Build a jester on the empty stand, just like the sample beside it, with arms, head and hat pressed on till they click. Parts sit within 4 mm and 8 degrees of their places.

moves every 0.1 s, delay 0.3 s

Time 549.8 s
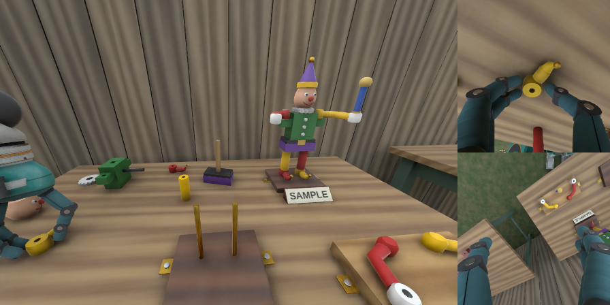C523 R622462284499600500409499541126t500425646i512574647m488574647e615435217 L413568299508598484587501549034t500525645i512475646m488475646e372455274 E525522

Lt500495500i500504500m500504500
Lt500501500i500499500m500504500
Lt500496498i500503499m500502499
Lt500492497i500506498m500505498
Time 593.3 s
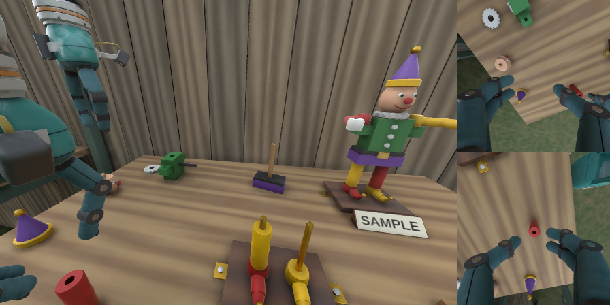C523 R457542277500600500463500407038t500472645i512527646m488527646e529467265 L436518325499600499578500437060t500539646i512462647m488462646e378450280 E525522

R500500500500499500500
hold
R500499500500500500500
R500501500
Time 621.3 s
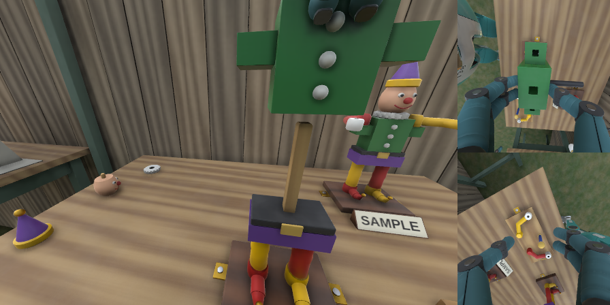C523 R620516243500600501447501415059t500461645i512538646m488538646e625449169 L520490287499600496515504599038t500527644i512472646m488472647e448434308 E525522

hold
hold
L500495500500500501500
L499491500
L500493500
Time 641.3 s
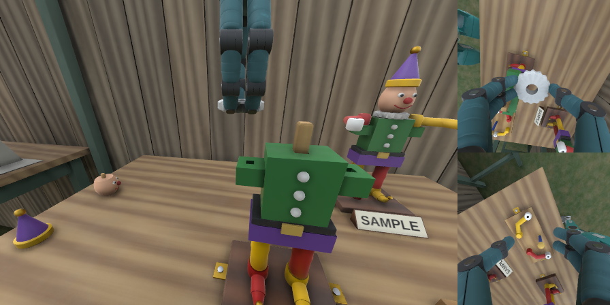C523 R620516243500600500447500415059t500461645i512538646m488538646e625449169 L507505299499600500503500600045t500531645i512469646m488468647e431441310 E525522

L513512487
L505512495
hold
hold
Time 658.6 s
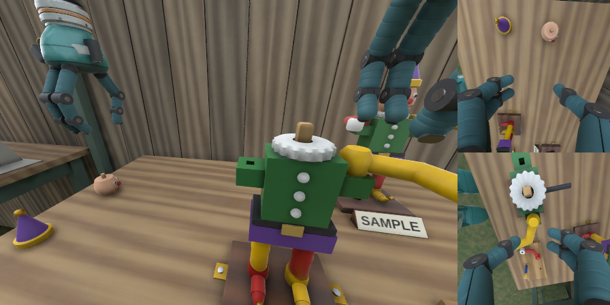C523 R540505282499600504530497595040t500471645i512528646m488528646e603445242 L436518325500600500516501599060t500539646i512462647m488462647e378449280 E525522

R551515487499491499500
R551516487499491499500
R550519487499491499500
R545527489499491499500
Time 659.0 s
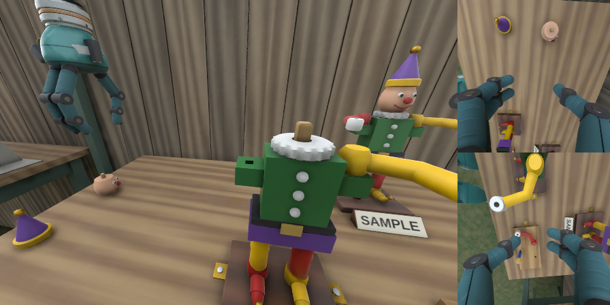C523 R562508276499600502518498598040t500471645i512528646m488528646e616448227 L436518325500600499516501599060t500539646i512462647m488462647e378449280 E525522

R537536490499491499500
R526545493500491499500e507516486
R517550496500492499500e505517494
R508552498500493499500e502521504
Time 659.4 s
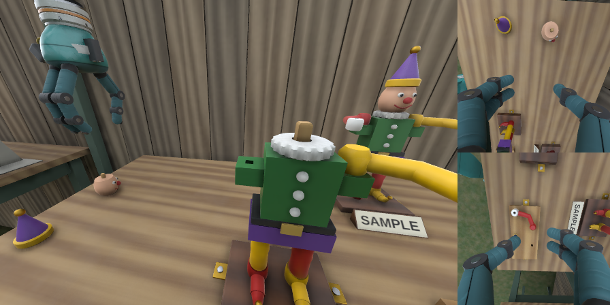C523 R582518271500600500505500600040t500471645i512528646m488528646e624453211 L436518325500600500516500599060t500539646i512462647m488462647e378449280 E525522

R502551499499494500500e501524508
R500543500500496500500e500520508
R500533500
R499519500
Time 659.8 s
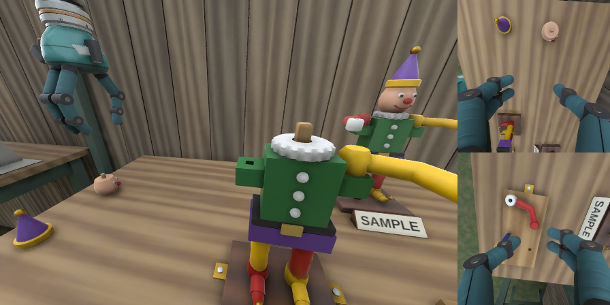C523 R589540270501600500493500600040t500471645i512528646m488528646e627462208 L436518325500600499516501599060t500539646i512462647m488462647e378449280 E525522

hold
R500500500
hold
R500502500
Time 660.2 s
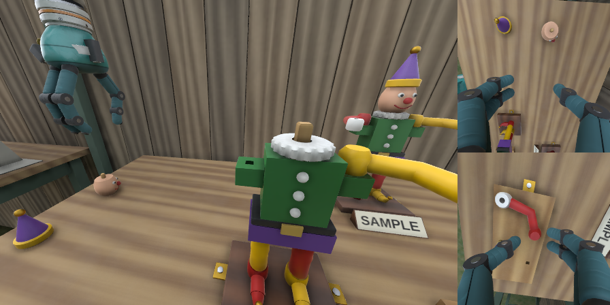C523 R589552270501600500491500600040t500471645i512528646m488528646e627469211 L436518325500600500516501599060t500539646i512462647m488462647e378449280 E525522

R500510500
R500519500
R500522499
R500519500
R500510500
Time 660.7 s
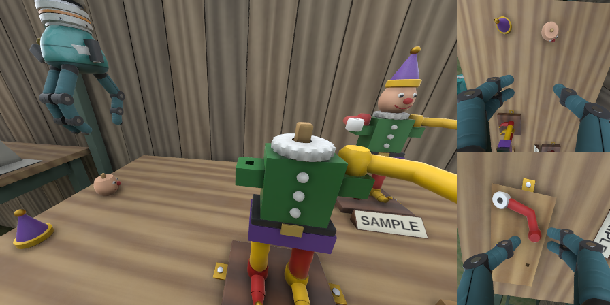C523 R589555270501600500491500600040t500471645i512528646m488528646e627470211 L436518325500600499516501599060t500539646i512462647m488462647e378449280 E525522

hold
R499500500
hold
Rt500503500i500496500m500497500
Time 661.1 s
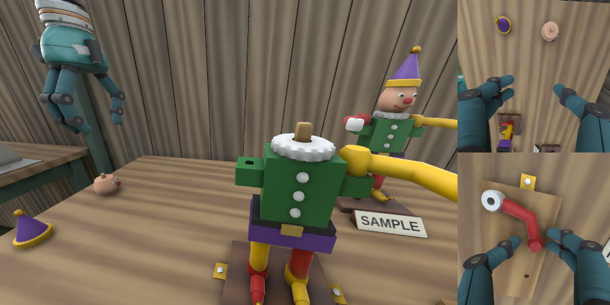C523 R589561270501600500491500600040t500471645i512528646m488528646e626474213 L436518325500600499516501599060t500539646i512462647m488462647e378449280 E525522

Rt500504500i500495500m500496500
Rm500496500
Rt500504500i500495500m500496500
Rt500504500i500496500m500496500
Rt500504500i500496500m500496500
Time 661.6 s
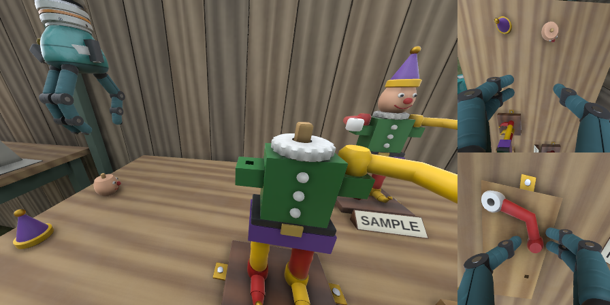C523 R589561270501600500491500600036t500473645i512525646m488526646e626474213 L436518325500600499516501599060t500539646i512462647m488462647e378449280 E525522

Rt500504500i500495500m500496500
Rt500504500m500496500
Rt500504500i500496500m500501500
Rt500504500i500495500
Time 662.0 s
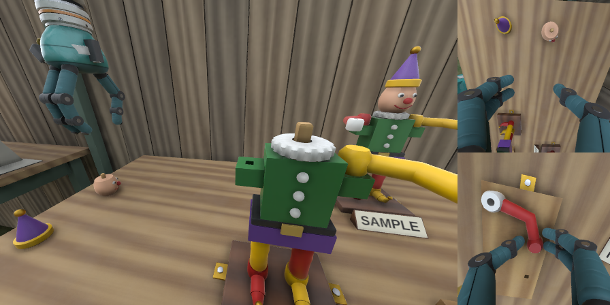C523 R589561270501600500491500600026t500478645i512520646m488522646e626474213 L436518325500600499516501599060t500539646i512462647m488462647e378449280 E525522

Rt500504500
Rt500499500i500495500
Rt500507497i500494497m500493498
Rt500515493i500489495m500486496
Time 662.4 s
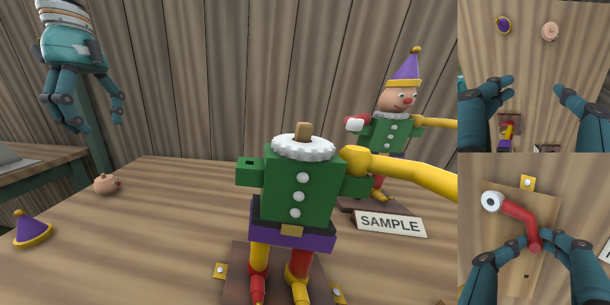C523 R589561270501600500491500600020t500482645i512516646m488522647e626474213 L436518325500600499516501599060t500539646i512462647m488462647e378449280 E525522

R501498500t500522490i500485493m500482494
R501484500t500521490
R500467500t500519491
R500454500
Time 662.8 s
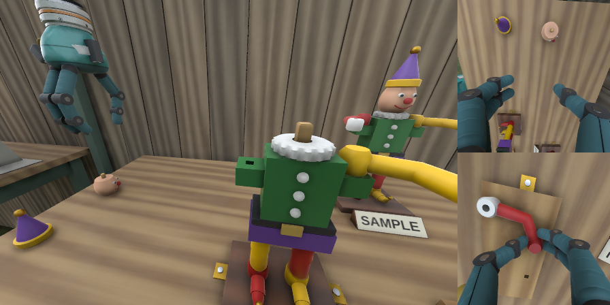C523 R589561270501600500491500600016t500484644i512512646m488520646e626474213 L436518325500600499516501599060t500539646i512462647m488462647e378449280 E525522

R498449501
R495446502e498473496
R490447503t500520490i500485493m500481493e496474501
R484449504t500519491i500486494m500482494e495478505
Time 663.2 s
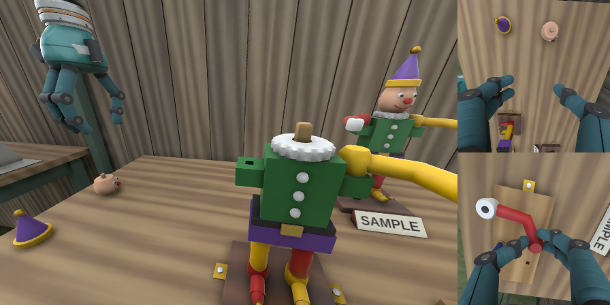C523 R589549269501600500491500600014t500485644i512512645m488520646e627468210 L436518325500600500516500599060t500539646i512462647m488462647e378449280 E525522

R478451505e493480511
R472454507e490480517
R467458508
R465459509
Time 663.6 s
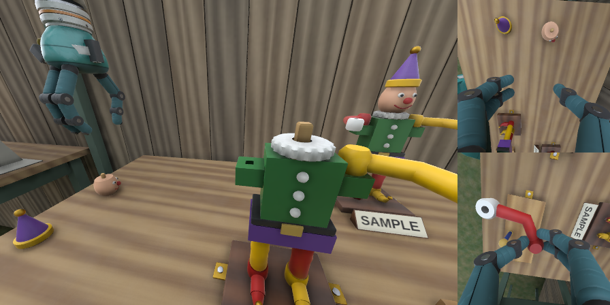C523 R584526270501600500491500600014t500485644i512512645m488520646e626457210 L436518325500600499516501599060t500539646i512462647m488462647e378449280 E525522

R463462509
R461463510
R460465510i500487495e476480529
R457470510e472479530
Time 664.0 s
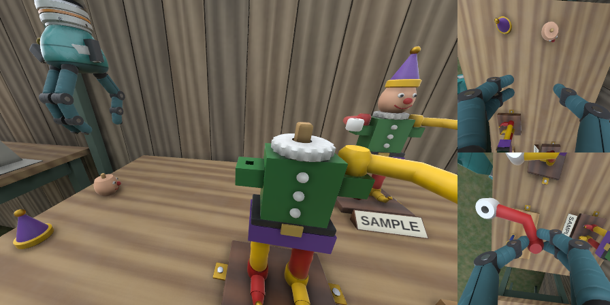C523 R571507273501600500491500600014t500485644i512512645m488520646e621449218 L436518325500600499516501599060t500539646i512462647m488462647e378449280 E525522

R453476511e469482531
R450484512e466487533
R448492512e463489532
R448504512e462495532
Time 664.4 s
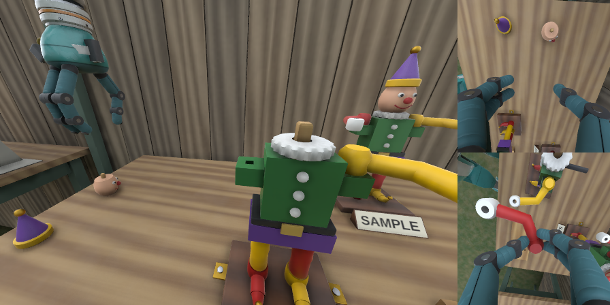C523 R553492277501600500491500600014t500485644i512512646m488520646e610440231 L436518325500600499516501599060t500539646i512462647m488462647e378449280 E525522

R449509513
R450516512
R452520511
R461528509
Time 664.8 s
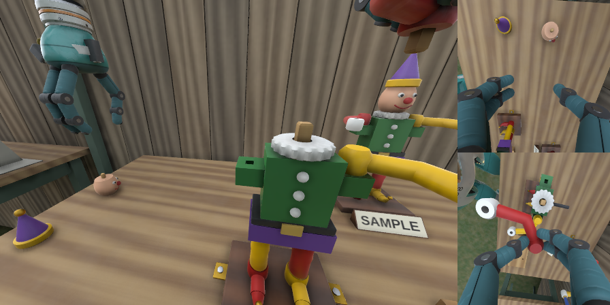C523 R531488282501600500491500600014t500485644i512512646m488520646e594436245 L436518325500600500516501599060t500539646i512462647m488462647e378449280 E525522

R472535507e476514517
R485534504t500521489i500484493m500480492e487514511
R494527501t500524488i500482492m500477491e496512506
R499516500t500523488i500483492m500478491
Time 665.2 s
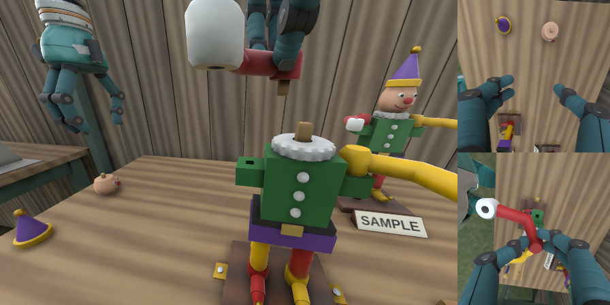C523 R511497287501600500491500600014t500485644i512512646m488520646e578439256 L436518325500600500516501599060t500539646i512462647m488462647e378449280 E525522

R500506499500500500500t500518491i500487494m500482493
Ri500487495
hold
R500500500500501500500
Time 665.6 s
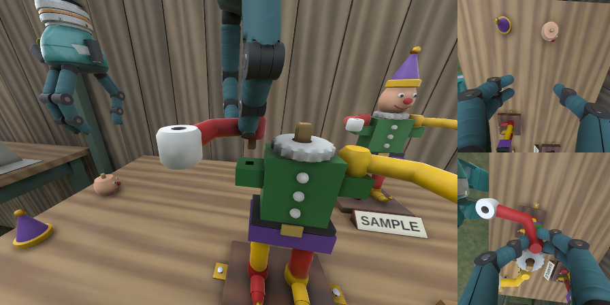C523 R506509288500600500491500600014t500485644i512512646m488520646e575444259 L436518325500600500516501599060t500539646i512462647m488462647e378449280 E525522

R500502501500504500500
R500504501501508500500
R500505500501510500500
R499504500501509500500
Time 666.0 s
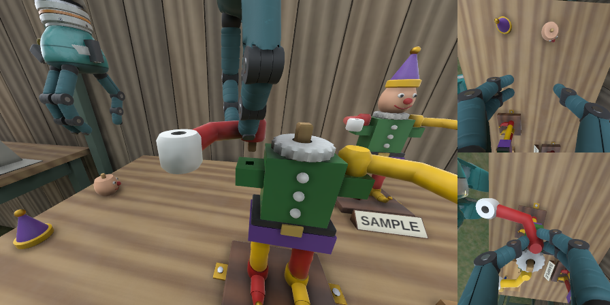C523 R507509288501600500492500600014t500485644i512512646m488520646e575444259 L436518325500600499516501599060t500539646i512462647m488462647e378449280 E525522

R499504500501505500500
R500505500
R500506500
R500507500
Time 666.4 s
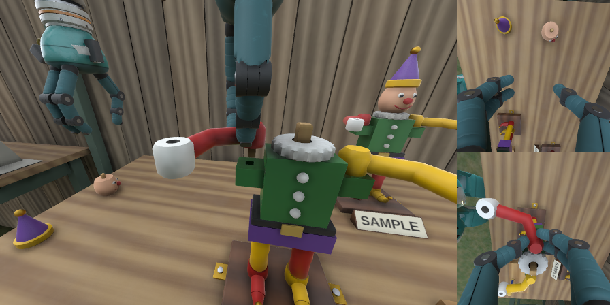C523 R506511288501600501504499600014t500485644i512512646m488520646e574444259 L436518325500600499516501599060t500539646i512462647m488462647e378449280 E525522

R500507500
R500508500
R500508500
R500509500
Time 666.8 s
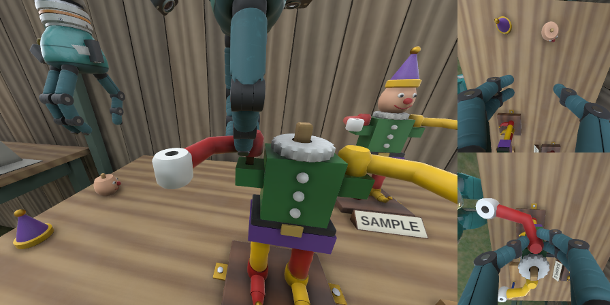C523 R506513288501600502505498600014t500485644i512512646m488520646e574446260 L436518325500600499516501599060t500539646i512462647m488462647e378449280 E525522

R501509500t500520491i500486494m500481493
R501511500t500522489i500483492m500479491
Rt500525487i500481491m500476490
Rt500527485i500479490m500476491
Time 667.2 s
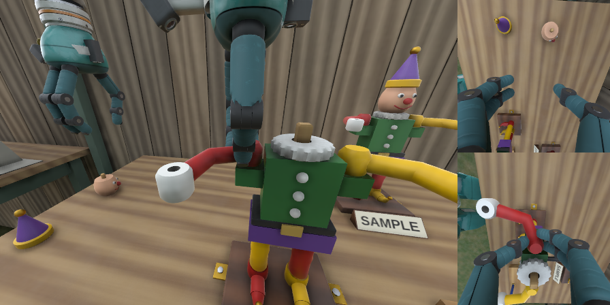C523 R506516288501600502505498600014t500485644i512512646m488520646e574447260 L436518325500600500516500599060t500539646i512462647m488462647e378449280 E525522

hold
hold
R501505500
R500501500500500500500
R499498500
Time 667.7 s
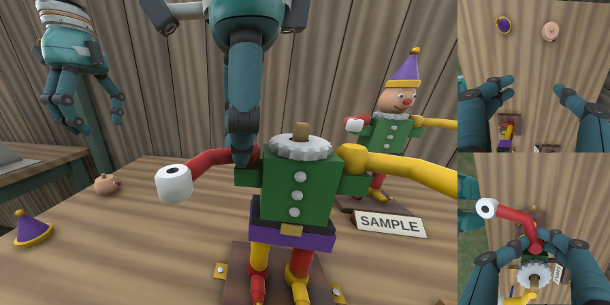C523 R506517289500600502506498600013t500486643i512512645m488520646e574448261 L436519325500600499516501599060t500539646i512462647m488462647e378450281 E525522

R499495500
Rt500524488i500481491m500478492
Rt500519491i500485494m500482494
Rt500522489i500483492m500479492
Rt500526486i500481491m500477491
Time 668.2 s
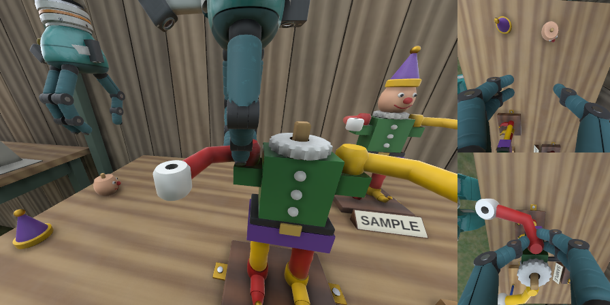C523 R506516288501600502506498600013t500486644i512512646m488520646e574447260 L436518325500600499516501599060t500539646i512462647m488462647e378449280 E525522

Rt500527485i500480490m500476490
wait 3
R499500500t500515493i500488495m500486495
R499502500t500501500i500499500m500499500
Rt500499500i500501500m500501500
R500501500t500498500i500503500m500503500
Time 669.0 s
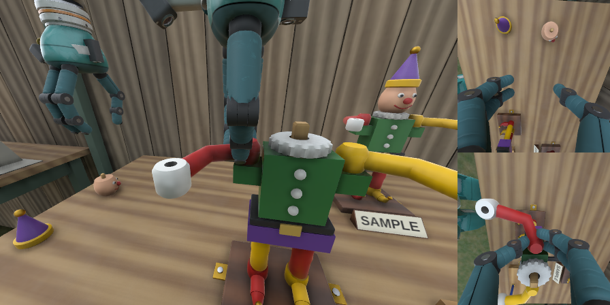C523 R506515288500600502506498600013t500486644i512512646m488520646e574447260 L436518325500600500516500599060t500539646i512462647m488462647e378449280 E525522

Rt500497500i500504500m500503500
Rt500493500i500511500m500507500
Rt500489500i500512500m500507500
R501498500t500491501m500504500
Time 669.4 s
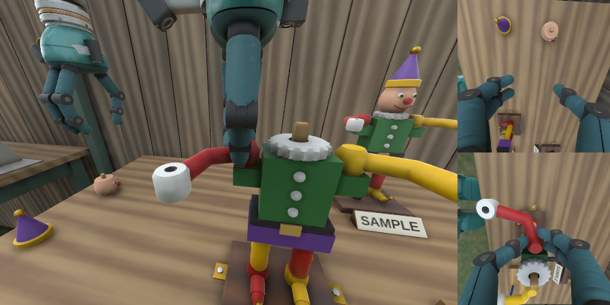C523 R505516289500600502506498600018t500483645i512514646m488522647e574447260 L436518325500600500516501599060t500539646i512462647m488462647e378449280 E525522

R501484499i500506500m500499500
R504469498m500498500
R514462494500502500500m500499500e513477486
R526462488500505500500
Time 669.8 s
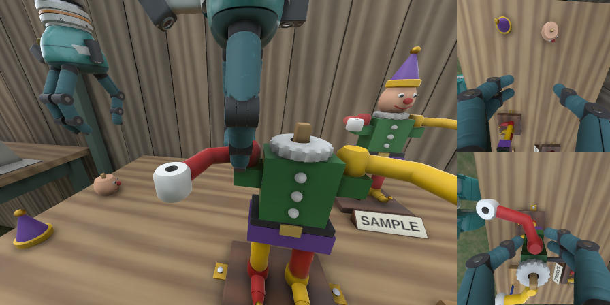C523 R506516289500600502506498600036t500474645i512525646m488529647e574447260 L436518325500600499516501599060t500539646i512462647m488462647e378449280 E525522

R538470484499507500500
R545480481499509500500
R548486480499511500500
R548487480499511500500e539493465
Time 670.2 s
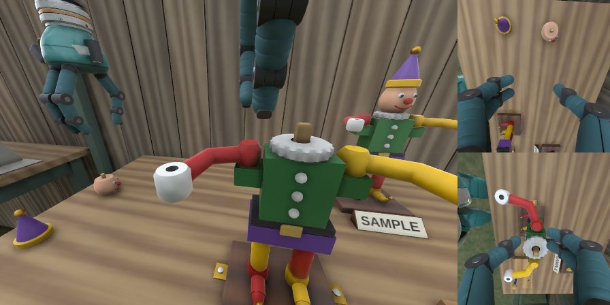C523 R511501286500600503509497600039t500472646i512527646m488527647e580439255 L436518325500600500516501599060t500539646i512462647m488462647e378449280 E525522

R549492479499511500500e537495462
R549497479499510500500
R549504480499510500500
R549510480499511499500
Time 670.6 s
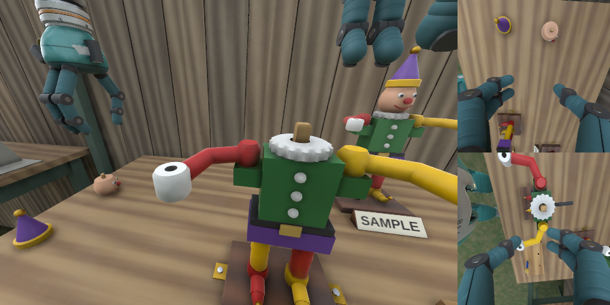C523 R531493277500600502523498597039t500472646i512527646m488527647e597435242 L436518325500600499516501599060t500539646i512462647m488462647e378449280 E525522

R547517481499511499500
R544523481500510500500e524512459
R542528482500510500500e521514460
R540532483499511500500e517514463
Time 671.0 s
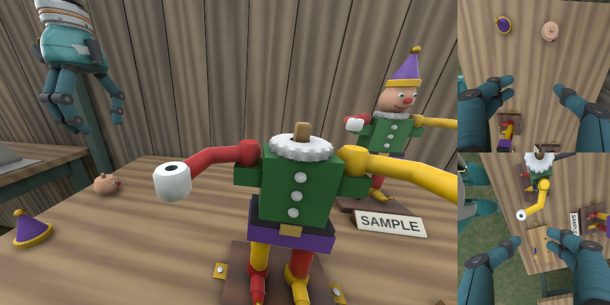C523 R553495269500600501539499592039t500472646i512527646m488527647e613438224 L436518325500600499516501599060t500539646i512462647m488462647e378449280 E525522

R538535485499511500500
R538536485500511500500
R538536484500510500500
R537535484500510500500
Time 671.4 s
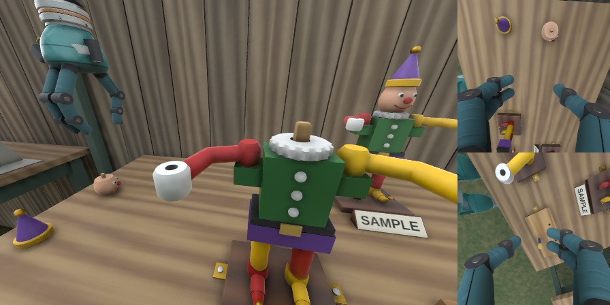C523 R571506261500600501553499585039t500472646i512527646m488527647e623444207 L436518325500600500516500599060t500539646i512462647m488462647e378449280 E525522

R536535485500508499500
R532535487500506499500
R522533491
R511529496500502500500
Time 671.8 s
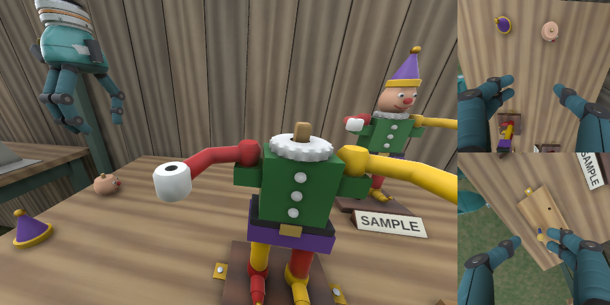C523 R588522254500600500565500576039t500472646i512527646m488527647e627451192 L436518325500600499516501599060t500539646i512462647m488462647e378449280 E525522

R503517499
R500506500
hold
hold
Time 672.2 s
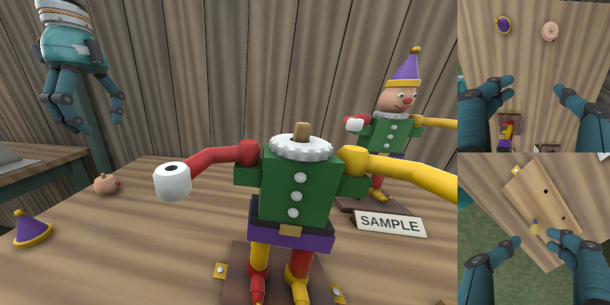C523 R598536251500600500570500571039t500472646i512527646m488527647e629455187 L436518325500600500516501599060t500539646i512462647m488462647e378449280 E525522

R500510500
R500520500e501504507
R500523500
R500519500
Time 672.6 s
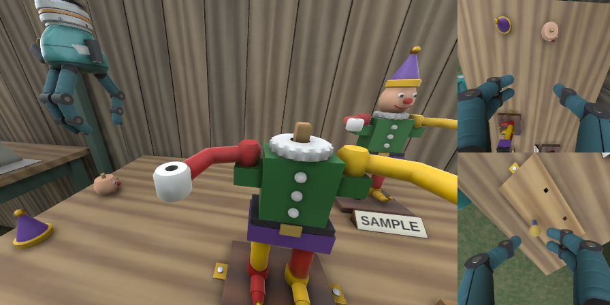C523 R598538251500600500570500571039t500472646i512527646m488527647e629456187 L436518325500600500516501599060t500539646i512462647m488462647e378449280 E525522

R500511500
R500504499
hold
R500500500
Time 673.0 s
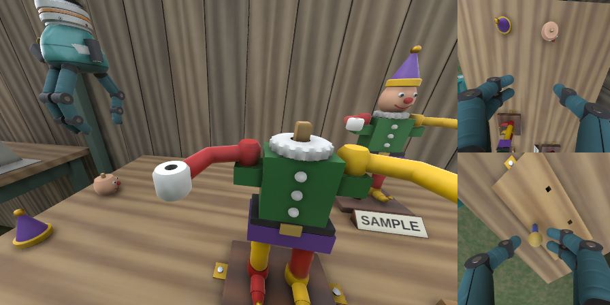C523 R598547250500600500570500571039t500472646i512527646m488527647e629458190 L436518325500600499516501599060t500539646i512462647m488462647e378449280 E525522

Rt500504500i500497500m500496500
Rt500505500i500496500m500495500
Rt500505500m500495500
Rt500505500i500496500m500495500
Rt500505500i500496500m500495500
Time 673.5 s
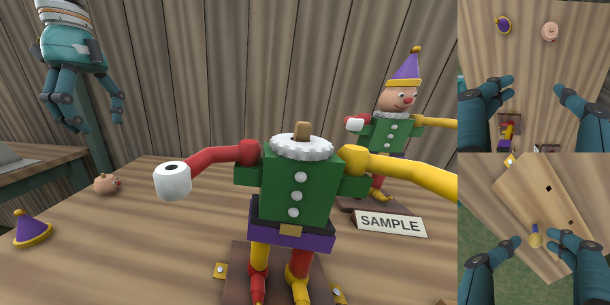C523 R598547251500600500570500571038t500472646i512527646m488527647e629459190 L436518325500600500516501599060t500539646i512462647m488462647e378449280 E525522

Rt500505500i500496500m500495500
Rt500505500i500496500m500495500
Rt500505500i500496500m500495500
Rt500505500i500496500m500495500
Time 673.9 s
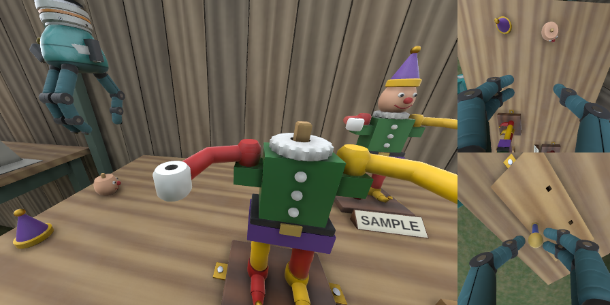C523 R598547251500600500570500571026t500479645i512522646m488521647e629459190 L436518325500600499516501599060t500539646i512462647m488462647e378449280 E525522

Rt500499500i500496501m500500499
Rt500503499i500499500m500497499
Rt500507497i500497499m500494498
Rt500512496i500495498m500492498
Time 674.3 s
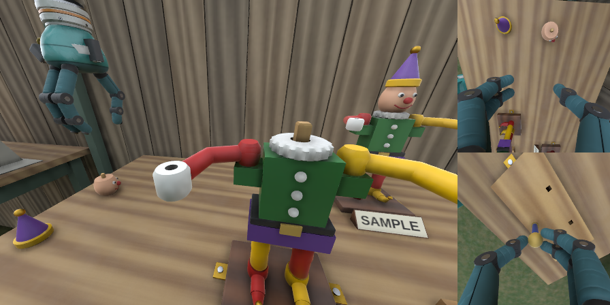C523 R598547251500600500570500571018t500483646i512518646m488517647e629459190 L436518325500600499516501599060t500539646i512462647m488462647e378449280 E525522

Rt500509497i500495498m500493498
R500498500
R500485500
R499469501500499500500
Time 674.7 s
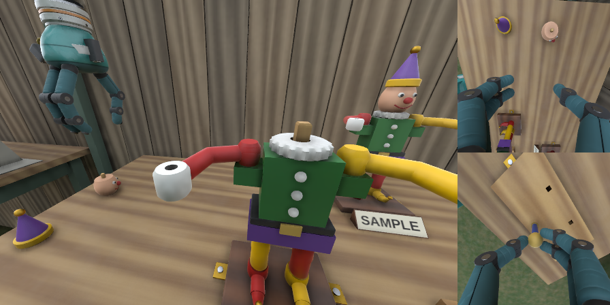C523 R598547251500600500570500571016t500484645i512518647m488516647e629459190 L436518325500600499516501599060t500539646i512462647m488462647e378449280 E525522

R491459503500498500500
R481457505500496500500
R471459508500492500500
R465462510500489500500t500509497i500494498m500492498
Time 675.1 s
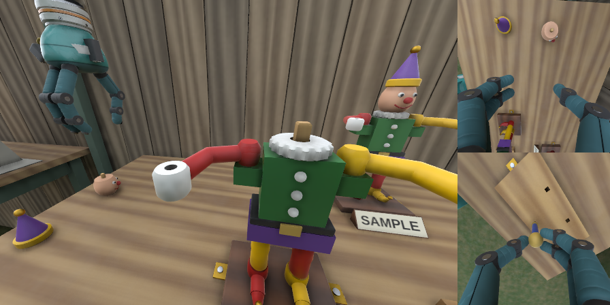C523 R598540251500600500570500572016t500485645i512518647m488517647e629456188 L436518325500600499516501599060t500539646i512462647m488462647e378449280 E525522

R462464510499487500500i500493497m500491497e494485528
R462465510499487500500t500510496
R462465511500487500500
R462465511500487501500t500509496i500494498m500492497
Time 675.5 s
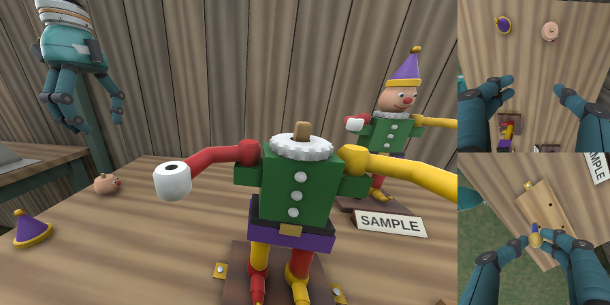C523 R587523254500600501562499579016t500485645i512518647m488517647e627451192 L436518325500600499516501599060t500539646i512462647m488462647e378449280 E525522

R463464511500487501500t500507497i500495499m500493498
R463464511500487501500e483481531
R462465511499487500500e480479532
R462465511499487500500i500495498e477480532
